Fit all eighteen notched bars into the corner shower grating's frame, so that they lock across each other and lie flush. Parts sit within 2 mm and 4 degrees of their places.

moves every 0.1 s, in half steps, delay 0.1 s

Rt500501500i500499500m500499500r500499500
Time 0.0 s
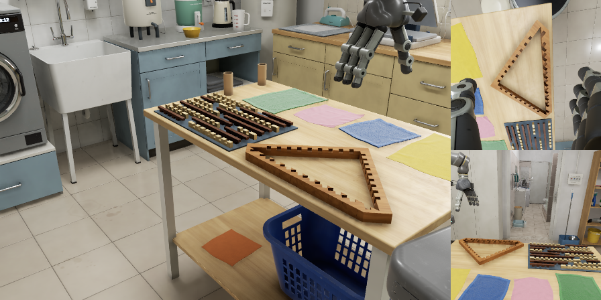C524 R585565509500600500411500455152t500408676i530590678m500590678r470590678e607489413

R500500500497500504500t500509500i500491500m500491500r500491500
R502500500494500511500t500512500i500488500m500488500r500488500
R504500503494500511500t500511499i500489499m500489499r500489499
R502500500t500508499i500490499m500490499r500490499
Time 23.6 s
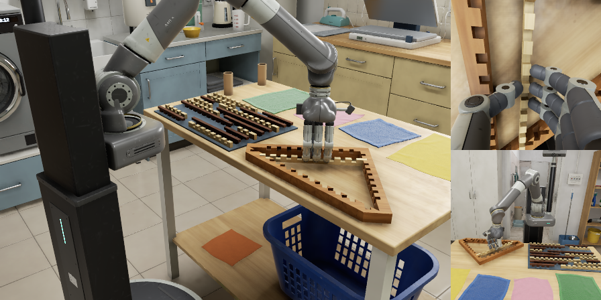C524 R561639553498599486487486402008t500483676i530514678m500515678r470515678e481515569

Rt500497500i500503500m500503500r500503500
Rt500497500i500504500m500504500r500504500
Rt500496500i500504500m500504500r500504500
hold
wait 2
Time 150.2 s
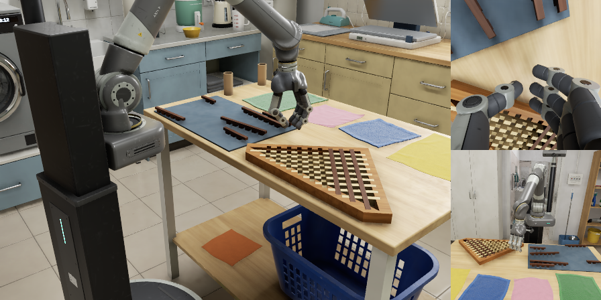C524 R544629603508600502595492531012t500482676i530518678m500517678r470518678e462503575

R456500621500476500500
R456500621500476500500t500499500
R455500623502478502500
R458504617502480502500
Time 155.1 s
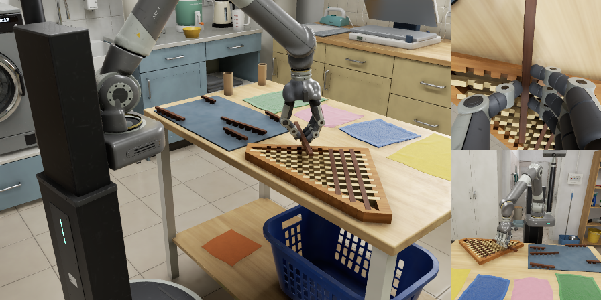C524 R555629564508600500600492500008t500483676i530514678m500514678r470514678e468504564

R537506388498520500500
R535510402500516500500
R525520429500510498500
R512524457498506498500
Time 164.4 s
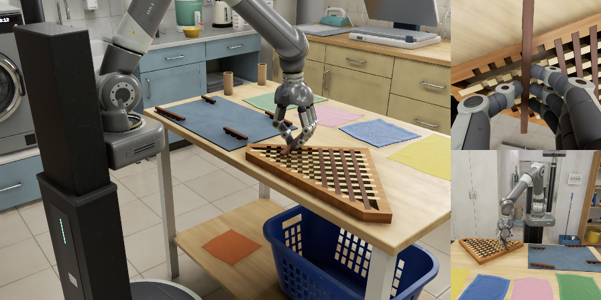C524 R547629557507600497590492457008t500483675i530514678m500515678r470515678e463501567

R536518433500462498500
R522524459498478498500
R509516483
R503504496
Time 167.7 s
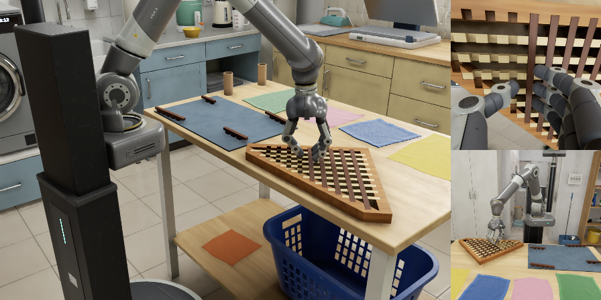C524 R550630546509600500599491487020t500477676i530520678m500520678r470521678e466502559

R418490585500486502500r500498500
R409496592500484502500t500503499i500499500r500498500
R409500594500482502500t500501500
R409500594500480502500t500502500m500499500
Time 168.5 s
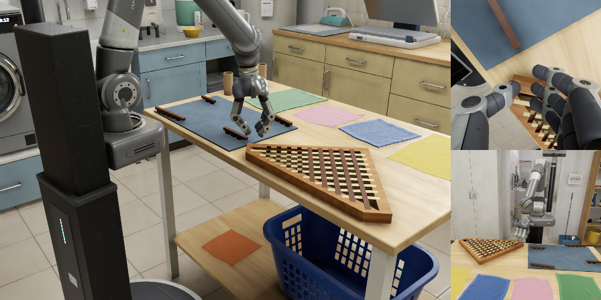C524 R510629587508600501598492516015t500479676i530518678m500518678r470518678e438491561

R409500594500476502500
R411500594502476502500
R411500594502478502500
R411500594502478502500
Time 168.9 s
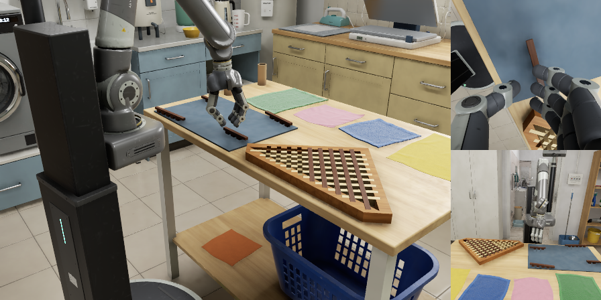C524 R490629608508600502594492533015t500479676i530518678m500518678r470518678e432490562

R409502594502476502500
R409500594500478502500
R409500594500478502500
R409500595502478502500
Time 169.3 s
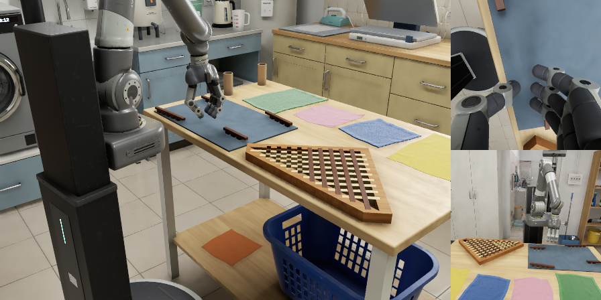C524 R469629629507600503587493549015t500479676i530518678m500518678r470518678e429491567

R409500594502480502500
R409500594502482502500
R411502594502482500500
R416506590502484500500
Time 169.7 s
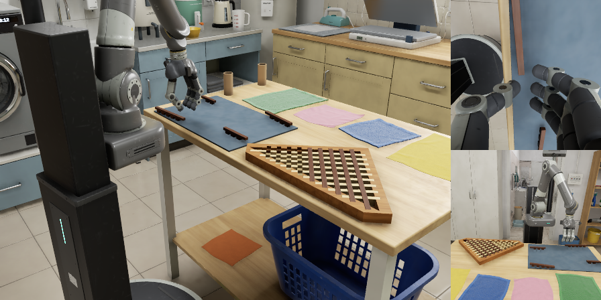C524 R449629650506600504578493562015t500479676i530518678m500518678r470518678e427493577

R421512581502488502500
R442522560502492502500
R466532535502494500500
R485524516
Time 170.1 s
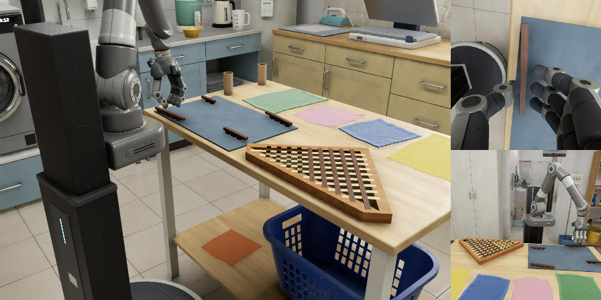C524 R436634664506600504574493567015t500479676i530518678m500518678r470518678e426498589

hold
hold
hold
hold
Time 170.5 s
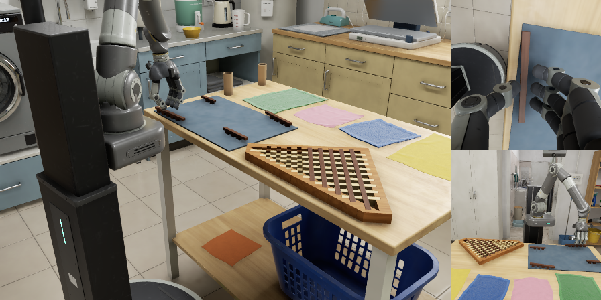C524 R435635664506600505574493567015t500479676i530518678m500518678r470518678e426498590

R500510498
R501520496
R500524498
R500520500
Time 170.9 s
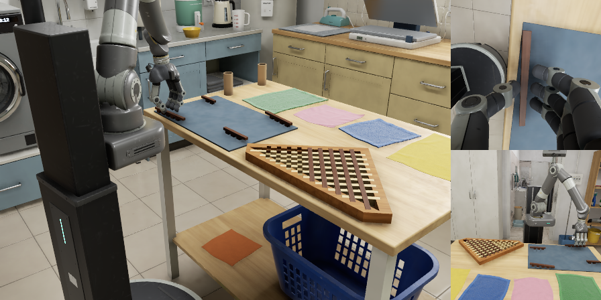C524 R435639664505600505574493567015t500479676i530518678m500518678r470518678e426499592

R500514500
R500510498t500505500i500496500m500496500r500496500
Rt500506499m500495500r500495500
Rt500506500i500496500r500495500
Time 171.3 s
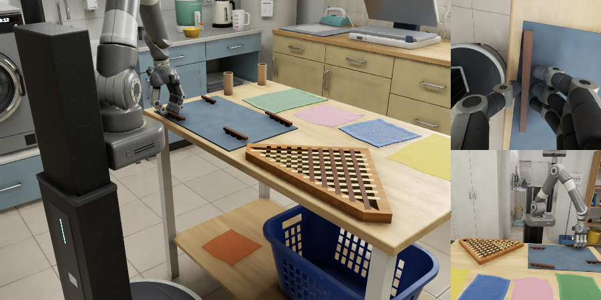C524 R435641664505600505574493567011t500482676i530516678m500516678r470516678e427500593

R500500500t500501500i500499500m500501500r500495500
Rt500506498i500498499m500497499r500498499
Rt500511495i500495498m500494498r500495498
Rt500516493i500493497m500491497r500493497
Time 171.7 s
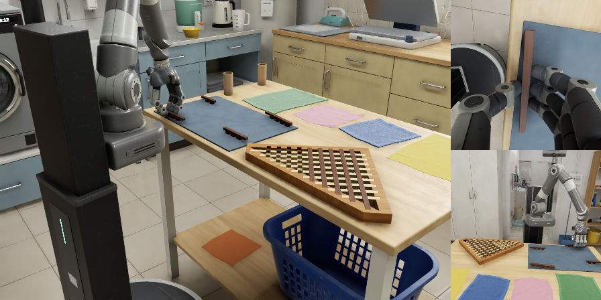C524 R435641664506600505574493567009t500483676i530516678m500515678r470514678e426500593

Rm500492497r500493497
Ri500492497m500492497r500492497
hold
hold
R500482500
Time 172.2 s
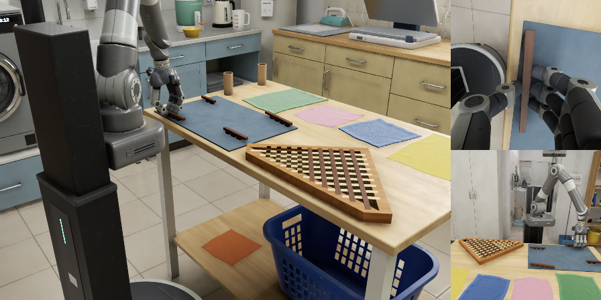C524 R435641664506600505574493567008t500483676i530515678m500515678r470514678e426500593

R500464498
R507454491
R521454481500504502500
R545466456498508502500
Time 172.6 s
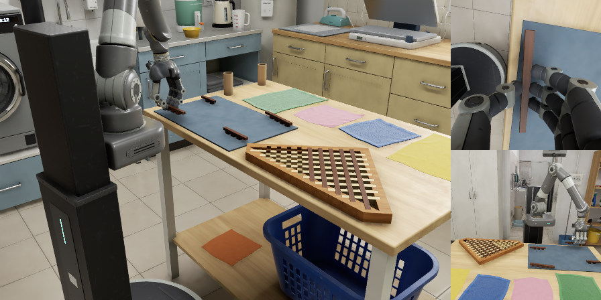C524 R437632662505600505575493566008t500483676i530515678m500515678r470514678e426496586

R567478433498510500500
R581490417500514500500
R588496410500518500500
R591500408498518500500
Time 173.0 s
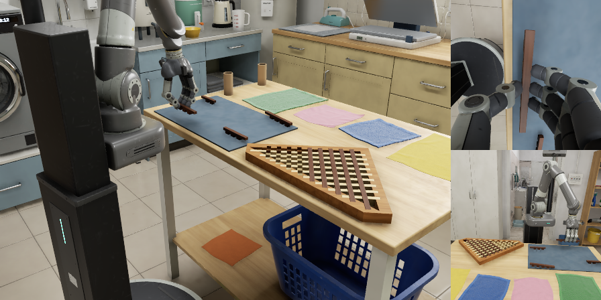C524 R454629645505600505581493558008t500483676i530515678m500515678r470514678e428492574

R591500408498520500500
R591500408500522498500
R591500408500522498500
R591500408498522500500
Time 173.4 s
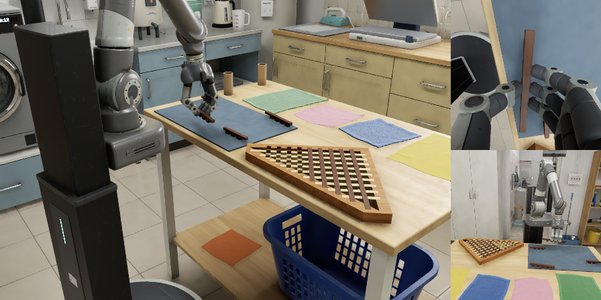C524 R475629624506600504589492544008t500483676i530515678m500515678r470514678e430490565

R590500410498524500500
R590498410498524498500
R591498408498524498500
R593500409498524498500
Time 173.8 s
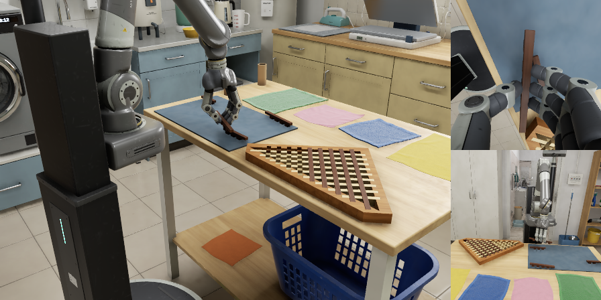C524 R495629604507600503596493527008t500483676i530515678m500515678r470514678e433490561

R592500411498524498500
R590500410498524498500
R591500408498522498500
R591500408498522498500
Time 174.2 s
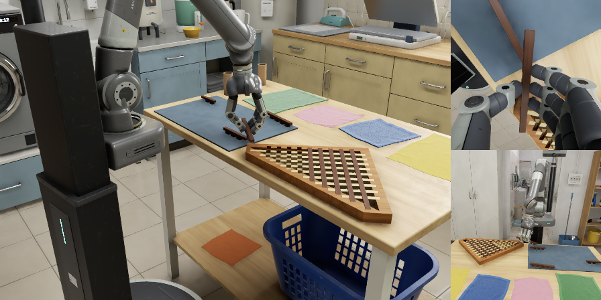C524 R513629586508600501599492511008t500483676i530515678m500515678r470514678e439491561

R591500408498522498500
R590500410498518498500
R590500410500518498500
R584504414500516500500
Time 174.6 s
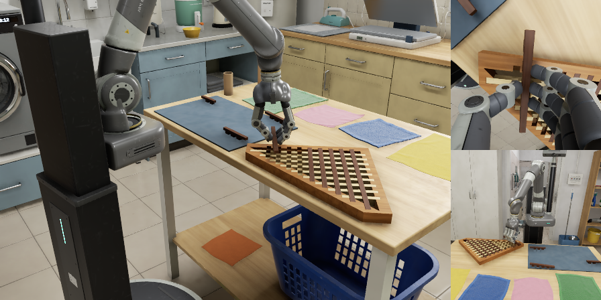C524 R536629563508600500599492494008t500483676i530515678m500515678r470514678e455496561

R574510424498512498500
R552520447498508498500
R531524470
R514516488500502498500
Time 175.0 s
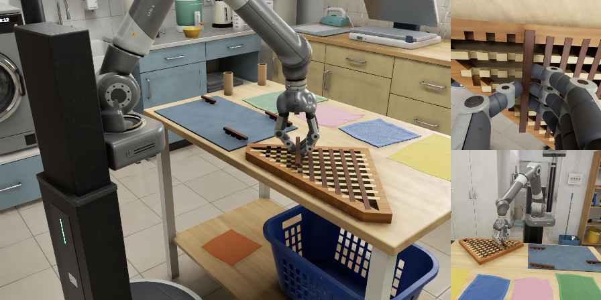C524 R548633550508600499599492487008t500483676i530515678m500515678r470514678e466502560

hold
hold
hold
R498506500498498498500
